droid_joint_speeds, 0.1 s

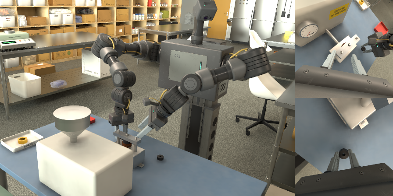R joints 103 11 -122 96 -60 10 -70, 525 -114 876, 0 0 -100, 90 -43 0, 28. L joints 111 26 -123 97 -24 13 -62, 609 65 999, 21 -59 -78, -80 -56 21, 48. Torso joints 716. Base. Camera 1436 659 1516, -77 -53 -34, -58 81 5

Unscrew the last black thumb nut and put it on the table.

[-0.11, -0.04, -0.02, -0.09, 0.02, -0.06, 0.07, 0.83, -0.13, -0.04, -0.01, -0.24, 0.29, 0.32, -0.69, 0.56, 0.000, 0.000, 0.000, 0.00]
